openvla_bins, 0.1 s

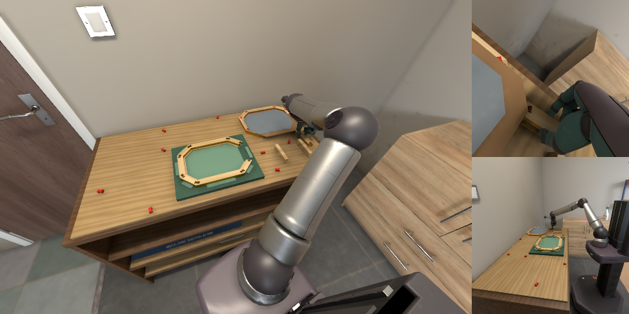R 331 -110 881, 0 68 73, 92 -28 26, 9, tips 15 30 124, 15 63 125, 6 44 71, -10 40 63, -21 39 57. Base. Camera 602, 0 -68 -73

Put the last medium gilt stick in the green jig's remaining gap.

129 129 126 128 128 128 0 128 128 128 128 128 128 128 128 128 128 128 128 129 129 127 128 128 128
